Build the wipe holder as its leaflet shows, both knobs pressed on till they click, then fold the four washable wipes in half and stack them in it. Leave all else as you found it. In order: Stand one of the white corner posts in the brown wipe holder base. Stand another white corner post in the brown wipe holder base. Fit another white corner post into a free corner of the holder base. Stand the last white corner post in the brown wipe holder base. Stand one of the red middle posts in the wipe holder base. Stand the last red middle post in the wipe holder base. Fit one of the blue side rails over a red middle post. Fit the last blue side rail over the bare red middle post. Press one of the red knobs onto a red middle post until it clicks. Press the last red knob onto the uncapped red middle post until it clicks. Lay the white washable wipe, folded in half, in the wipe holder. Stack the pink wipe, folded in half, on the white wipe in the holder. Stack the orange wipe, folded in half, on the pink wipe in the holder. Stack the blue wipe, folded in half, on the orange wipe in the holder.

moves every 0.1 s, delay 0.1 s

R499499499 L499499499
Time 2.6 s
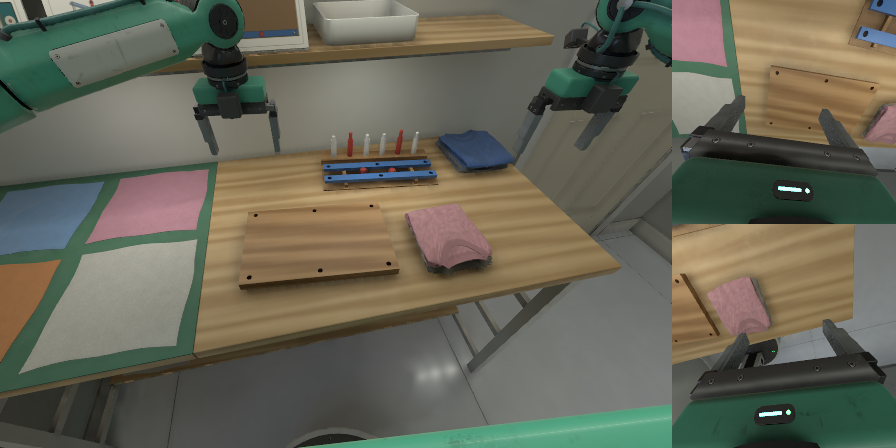C547 R599574368500600499600500510110e649536291 L458579375499600500600501510110e390536312 E495546

E503490
E509464
E518431
E525403
E527394
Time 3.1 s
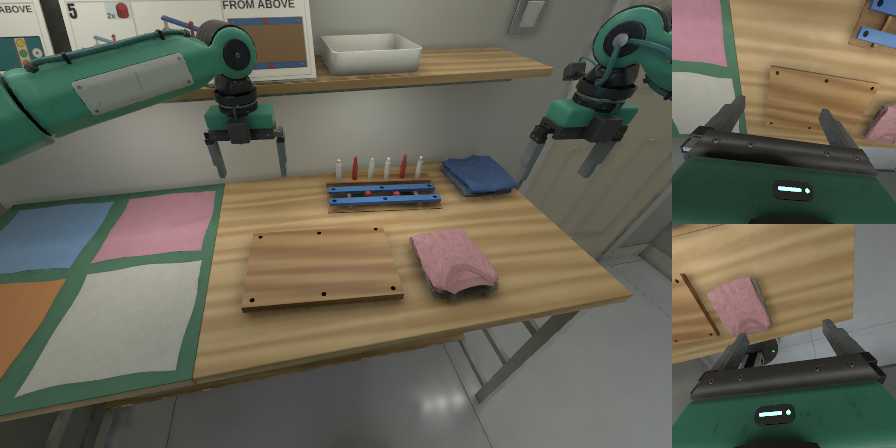C540 R603576364500600499600500507110e650538285 L462581375499600500600501507110e392538315 E496540

E524405
E516436
hold
hold
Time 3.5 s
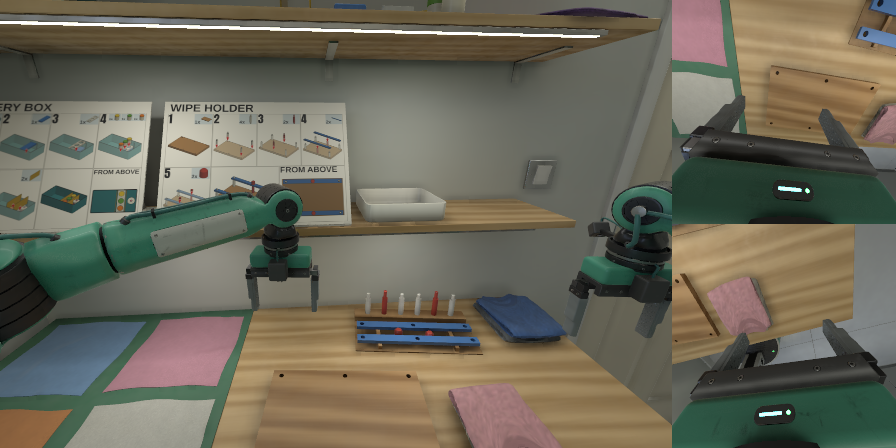C518 R616584351500600499600500497110e655546268 L477589377499600500600501496110e401546324 E502517

hold
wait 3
E500501
E493516
E482544
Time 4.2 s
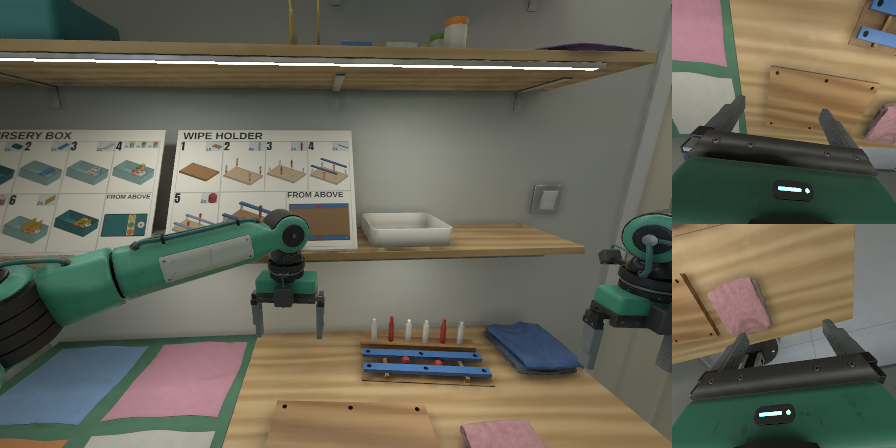C515 R618585349500600499600500496110e656547266 L479590377499600500600501495110e402547325 E503514

E470573
E464587
E468578
hold
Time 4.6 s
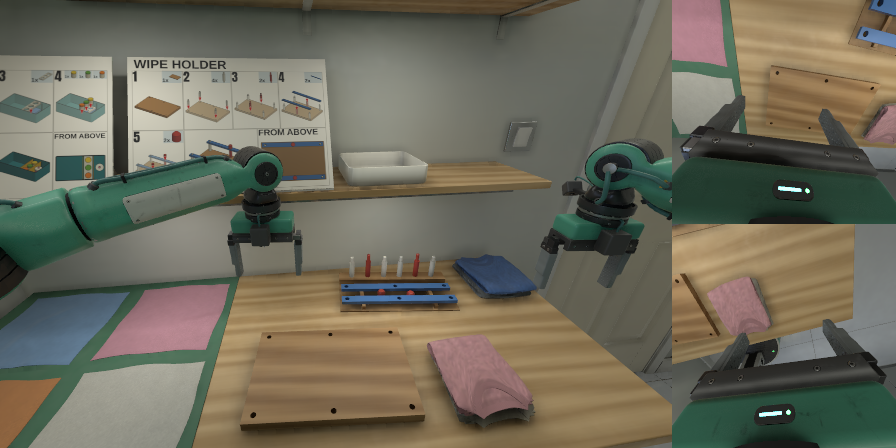C528 R606580360500600499600500505110e651542281 L465586375499600500600501505110e394542315 E497528

hold
hold
hold
hold
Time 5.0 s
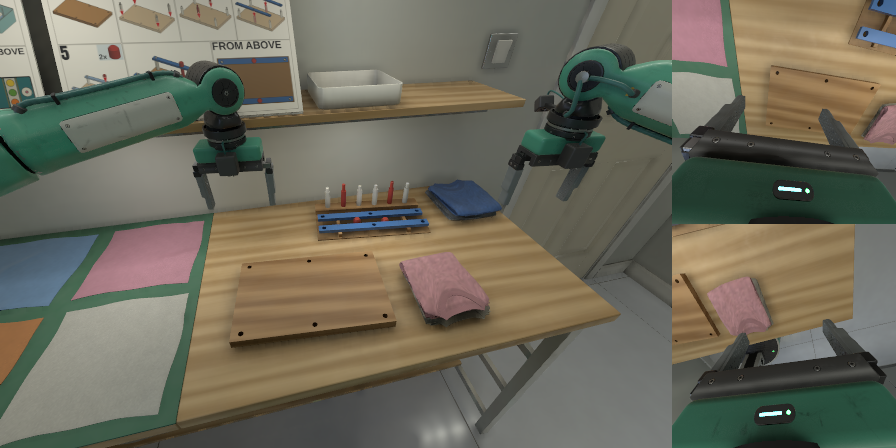C538 R596577368500600499599500512110e647539293 L455582373499600500599501512110e388538308 E493538

hold
hold
R490502504502500500496 L490499493
R480506510504500500490 L480499488
R469511516506500500500 L469499483
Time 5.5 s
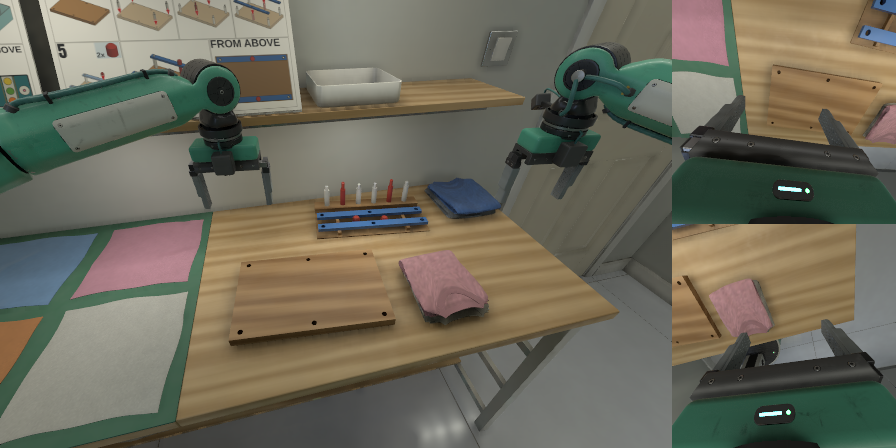C538 R593578370500600500599500512100e646539293 L452582371499600500599501512110e386538307 E493538

R462514520507500501494 L463499479
R459515522508500501500 L460499477
R459515523508500501494e480496524 L459499476e468503472
R460515522508500501500e479496524 L460499476e470502471
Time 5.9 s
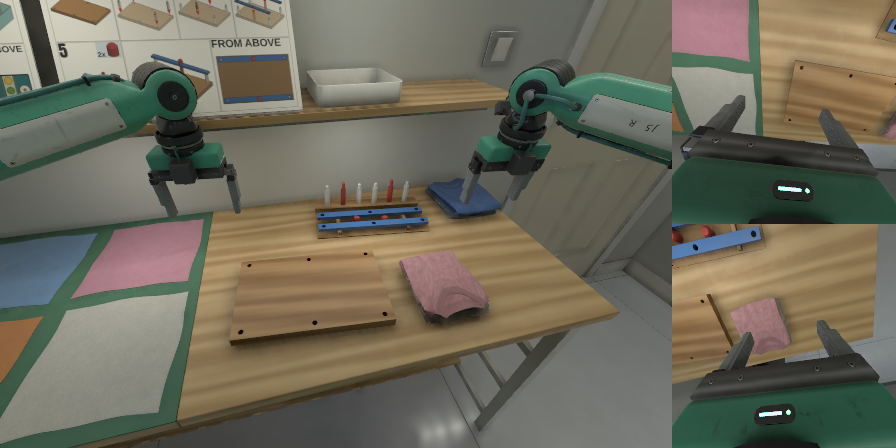C538 R579584379499599510599500512088e641538301 L438582363500600500599500512110e374540298 E493538

R460515523508500501493e478498525 L460498476e472504470
R460515523508500501500e476501525 L460498477e474506471
R460515523508500501494e475501525 L460499477e475506468
R460515522509500501500e474502524 L460499477
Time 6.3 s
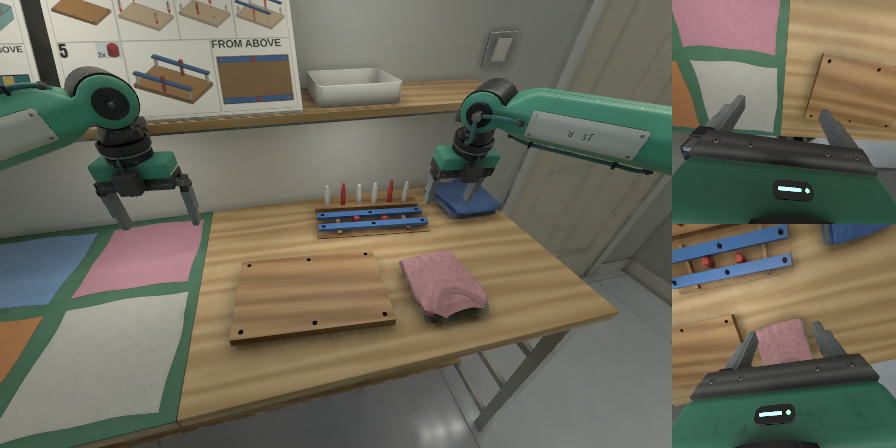C538 R562591388498598521599500512075e632537311 L421582354500600500599500512110e362542285 E493538

R459515522509499501494e473503524 L460499476
R460515522508499502500e471504524 L460499477500499500500
R460515523508500502493 L460499477
R461515523508500501500 L460499477500500500500
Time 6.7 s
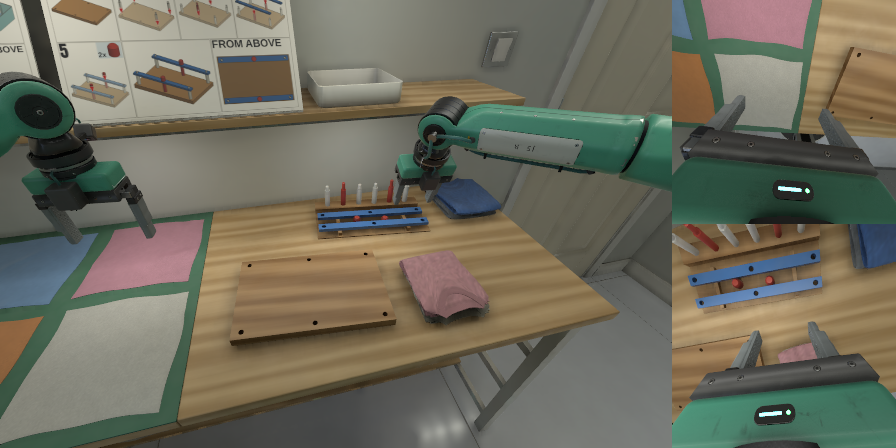C538 R546598398496595532599500513062e621537321 L405582344500600500599500513110e353544271 E493538

R461514523508500501494 L462498478
R460515523508500501500 L470498482
R461515523509500501493 L480499487
R461515523509500501500 L490499493
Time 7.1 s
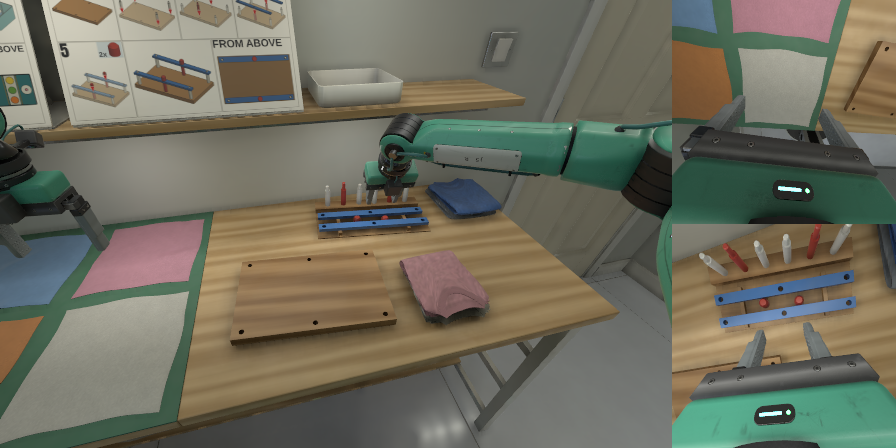C538 R529604408495591542599500513049e608540330 L391581337500600500599500512110e347548258 E493538

R462515523508500501494
R461515523508500501500
R462515523508500501494
R462514522509500502500
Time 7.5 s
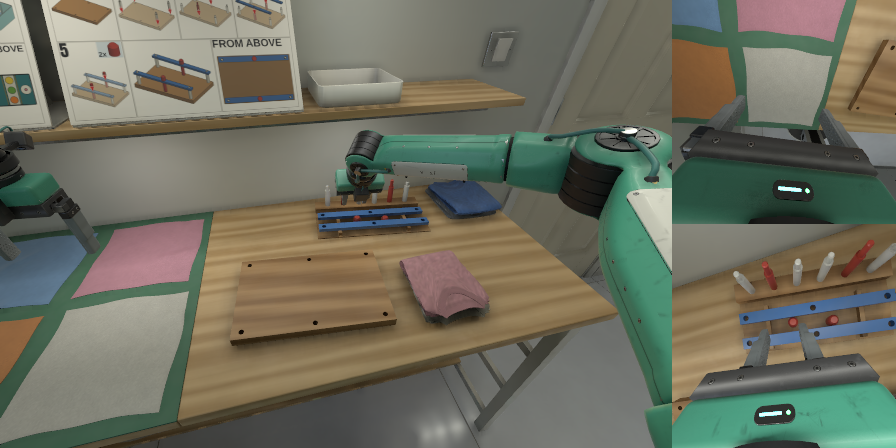C538 R512611418494585552599499513037e593545336 L389582335500600500599500512110e346549255 E493538

R464513521508500501497
R471510517507500501500
R479507513505500501500
R491503506
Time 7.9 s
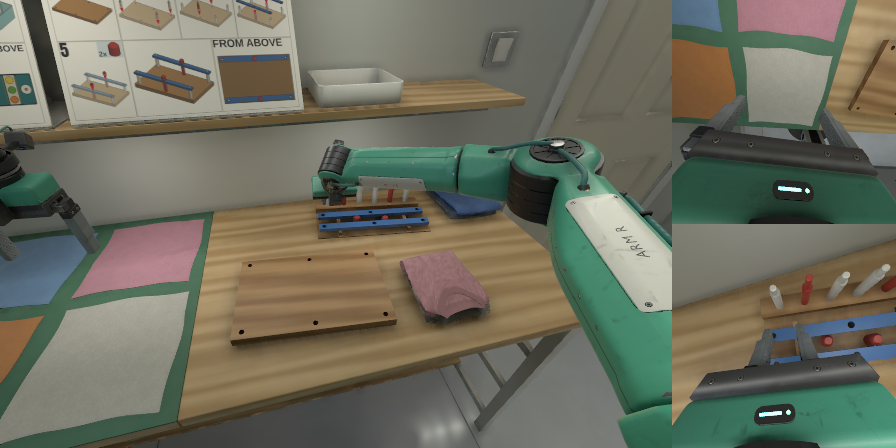C538 R498617425493580560599500513034e578550340 L389582335500600500599500512110e346549255 E493538

hold
hold
hold
hold
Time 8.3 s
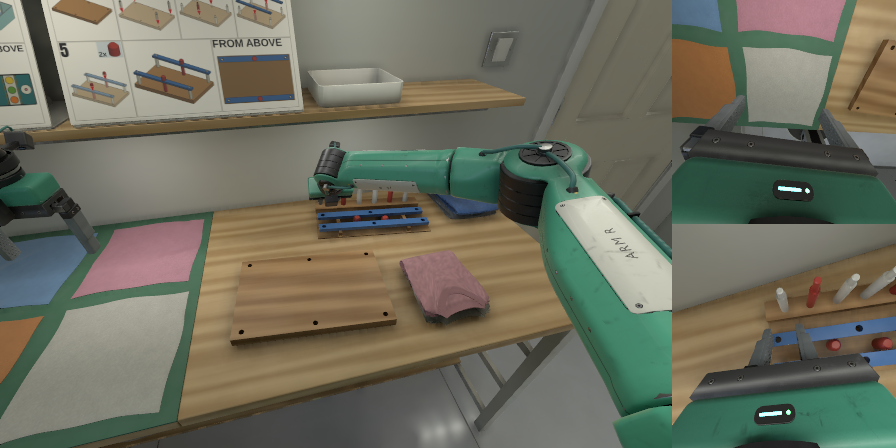C538 R496618427492579561599500513034e575552341 L389582335500600500599500512110e346549255 E493538

hold
R502498499 L501498498
L502498498
hold
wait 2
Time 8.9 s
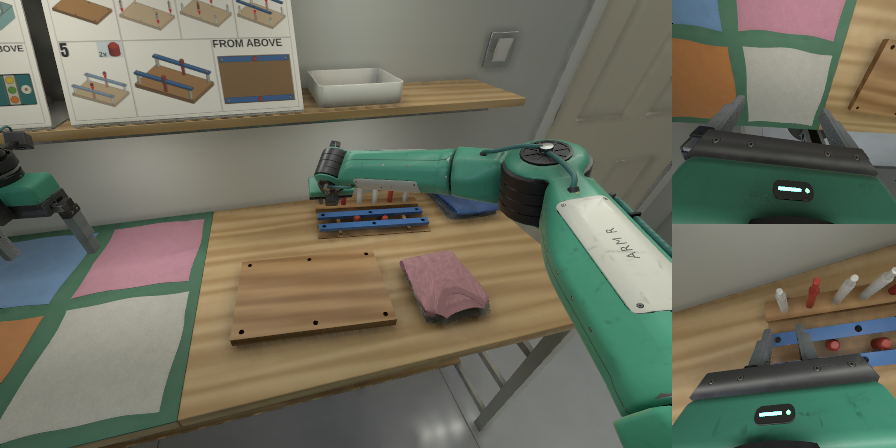C538 R497617427492579561599500513034e575551341 L389581335500600500599500512110e346549255 E493538

R501502504
R501505511
R500508517
R499510522
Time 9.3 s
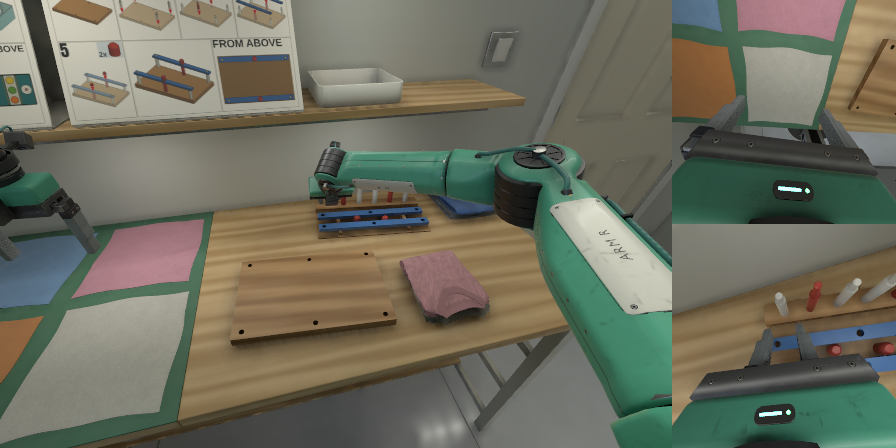C538 R496619430492579561599500513034e574553341 L389581335500600500599500512110e346549255 E493538

R499512523
R500511523
R500508518501500500500
R500505512
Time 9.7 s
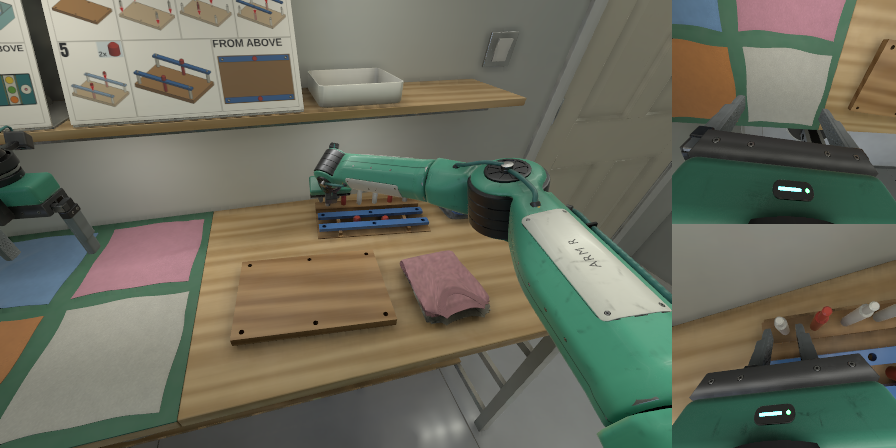C538 R496624440492579561599500513034e566559342 L389581335500600500599500512110e346549255 E493538

R501502506
R501500501
hold
R501499498500500500466
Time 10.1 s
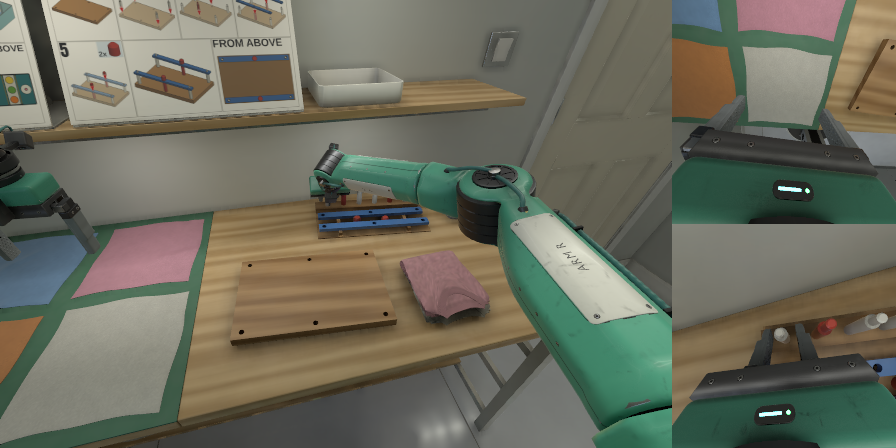C538 R496625442492579561599500513034e563561342 L389581335500600500599500512110e346549255 E493538

hold
R501498499
hold
hold
hold
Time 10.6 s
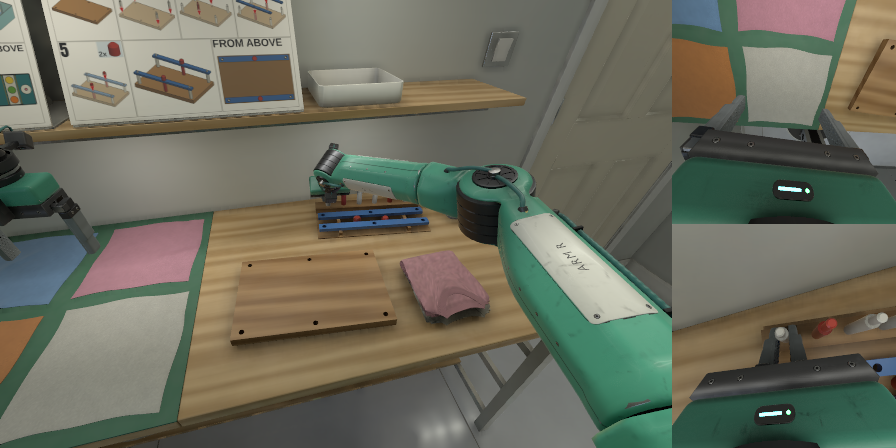C538 R496625442492579561599500513014e563561342 L389581335500600500599500512110e346549255 E493538

R501495499
R501490499
R501483499
R501479497
R502479489
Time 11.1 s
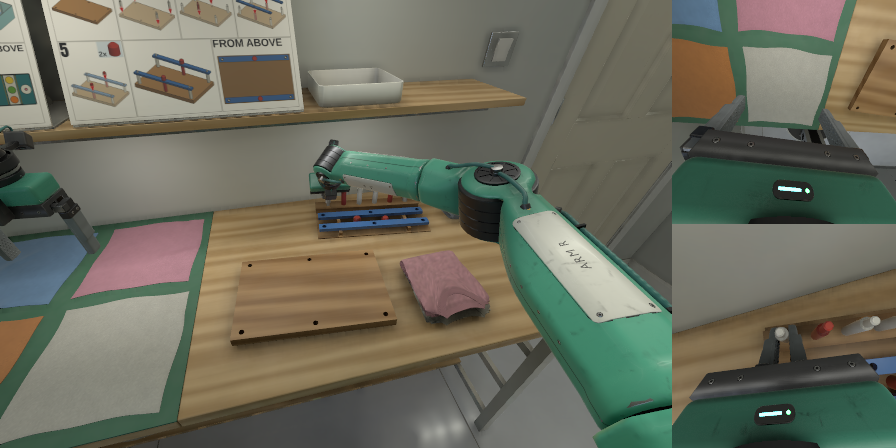C538 R496622442492579561599500513014e563559342 L389581335500600500599500512110e346549255 E493538

R503483479
R505488468e524480497
R504491461500499500500e526480496
R501494457500497500500e525486496
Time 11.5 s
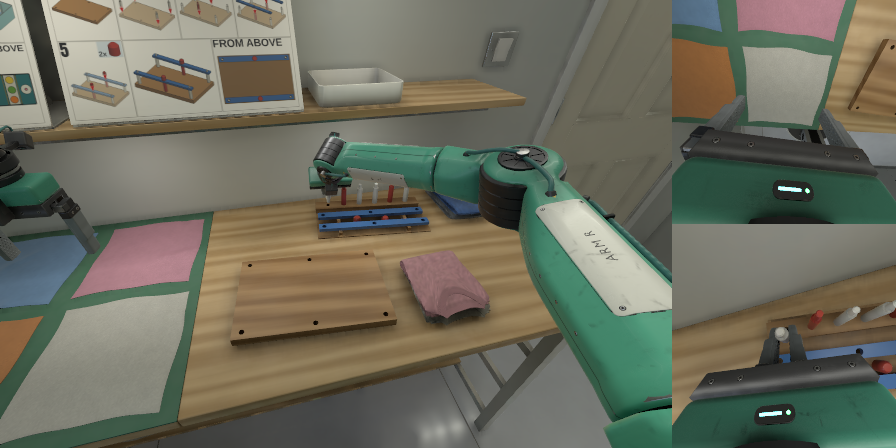C538 R496615435492578561599500513014e570552341 L389581335500600500599500512110e346549255 E493538

R497498456499494500500
R493500455499492500500
R489500455499490500500
R485499454500487500500
